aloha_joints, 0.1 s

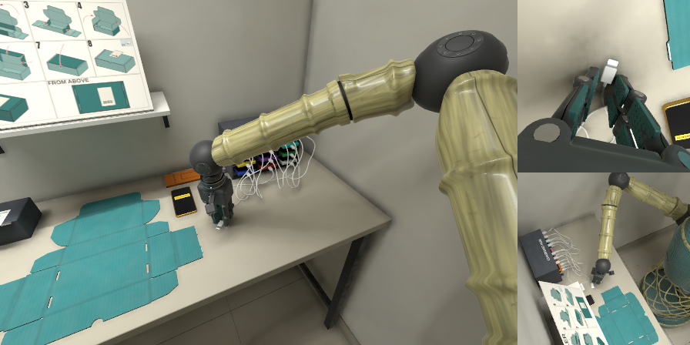R joints 121 10 62 107 -75 -65 -76, 646 132 25, 16 -5 -99, 28 96 0, 24. Torso joints 485. Base. Camera 139 3 532, 83 3 -56, 3 -100 0
[2.104, 0.181, 1.078, 1.874, -1.309, -1.126, -1.330, 0.21, 0.485, 0.000, 0.000, 0.000]

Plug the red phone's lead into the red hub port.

[2.098, 0.184, 1.083, 1.877, -1.318, -1.130, -1.324, 0.21, 0.485, 0.000, 0.000, 0.000]
